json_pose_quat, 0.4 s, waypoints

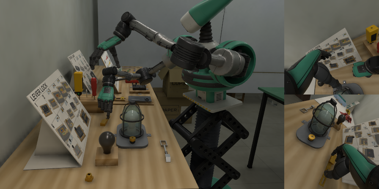R 524 -84 46, 0 0 -100, 37 93 0, 39, tips 15 9 125, 15 84 125, 6 44 74, -10 40 66, -21 39 60. L 553 -20 303, 0 0 -100, -100 0 0, 96, tips 15 12 123, 21 -106 124, 4 -106 125, -13 -107 122, -28 -104 102. Base. Camera 737 939 488, -34 -89 -31, -94 34 4
{"right": {"position": [0.524, -0.084, 0.046], "rotation": [0.000, 0.188, 0.982, -0.002], "gripper": 0.039, "thumb": [0.015, 0.009, 0.125], "index": [0.015, 0.084, 0.125], "middle": [0.006, 0.044, 0.074], "ring": [-0.010, 0.040, 0.066], "little": [-0.021, 0.039, 0.060]}, "left": {"position": [0.553, -0.020, 0.303], "rotation": [0.000, -0.707, 0.707, 0.000], "gripper": 0.096, "thumb": [0.015, 0.012, 0.123], "index": [0.021, -0.106, 0.124], "middle": [0.004, -0.106, 0.125], "ring": [-0.013, -0.107, 0.122], "little": [-0.028, -0.104, 0.102]}, "base": [0.000, 0.000, 0.000]}

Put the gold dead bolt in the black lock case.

{"right": {"position": [0.556, -0.059, 0.045], "rotation": [0.005, 0.221, 0.975, -0.001], "thumb": [0.014, 0.010, 0.125], "index": [0.016, 0.083, 0.125], "middle": [0.006, 0.044, 0.075], "ring": [-0.010, 0.041, 0.066]}}
